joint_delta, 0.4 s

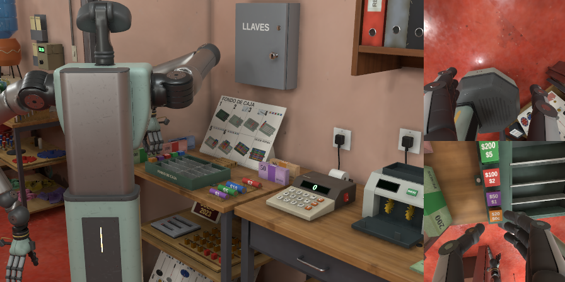R joints 107 23 -115 108 -68 13 -46, 471 -95 897, -7 1 -100, -78 -63 5, 35, tips 0 -27 145, 23 25 147, 0 26 147, -23 24 146. L joints 33 63 -121 99 -5 -32 -88, 134 371 508, 0 0 -100, 97 -25 0, 126, tips 0 76 145, 23 -74 147, 0 -74 147, -23 -74 147. Torso joints 711. Base. Camera -1659 -319 1518, 96 -2 -26, -2 -100 0

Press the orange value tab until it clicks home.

R524491510484483533460501t500500500i500501500m500500500r500500500 B500500500
